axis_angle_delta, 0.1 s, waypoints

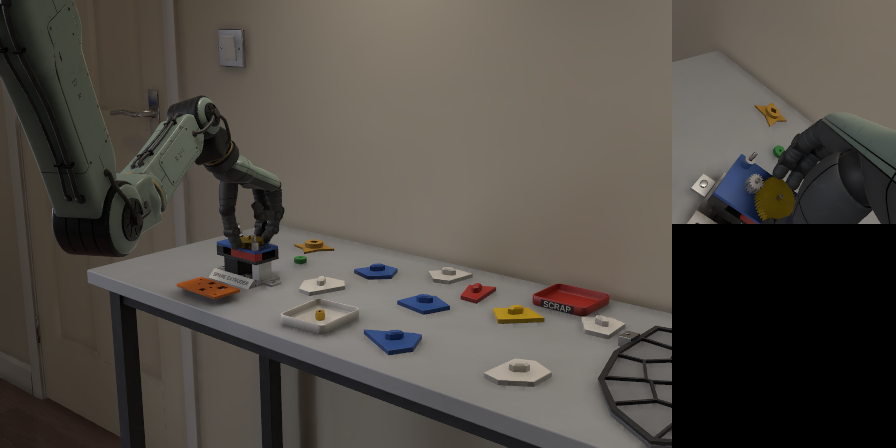R 640 265 83, 4 0 -100, 100 1 4, 43, tips 19 23 149, 31 85 150, 8 85 150, -13 48 80. Camera -401 -961 499, 70 68 -24, 69 -72 -1

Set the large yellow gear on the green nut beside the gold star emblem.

position: 0.0 -0.1 0.0; rotation: -0.83 0.34 -0.44 0.1; gripper: 4.1; thumb: 0.0 0.4 0.0; index: 0.0 -0.1 0.0; middle: 0.0 -0.3 0.0; ring: 0.0 0.0 0.0
